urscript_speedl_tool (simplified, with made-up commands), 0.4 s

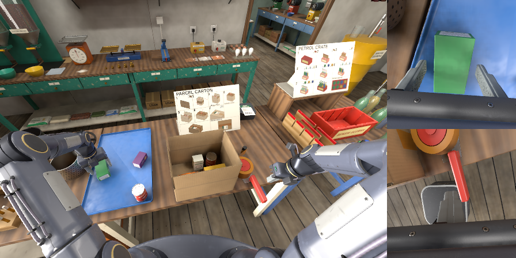R 326 621 318, -26 95 17, 97 26 0, 0. L -487 731 438, 2 100 -1, 85 -1 53, 79. Base. Head 0 45. Camera 1594, 0 71 71, 100 0 0

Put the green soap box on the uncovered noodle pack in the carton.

right: speedl(in_tool([0.000, 0.000, 0.000, 0.00, 0.00, 0.00]), a=5)
right: rq_move(255)
left: speedl(in_tool([0.000, 0.001, 0.015, 0.00, 0.01, 0.01]), a=5)
left: rq_move(138)
set_base([0.000, 0.000, 0.000])
set_head([0.00, 0.00])
